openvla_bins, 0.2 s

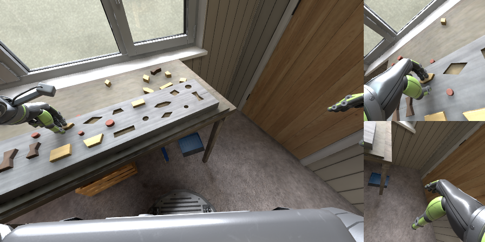R 458 7 333, 0 62 78, 12 -78 62, 96, tips 15 -12 123, 21 106 124, 4 106 125, -13 107 122, -28 104 102. L -429 21 431, 4 64 77, 58 61 -53, 21, tips 15 -27 124, 23 -63 124, 6 -63 124, -10 -40 66, -22 -39 60. Base. Head -2 51. Camera 425, 0 -63 -78

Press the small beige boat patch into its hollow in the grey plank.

128 128 128 128 128 128 255 128 128 128 128 128 128 128 128 128 128 128 128 128 128 128 128 123 122 128 128 128 118 128 134 128 128 119 128 128 120 127 128 128 128 128 128 128 128 128 128 128 128
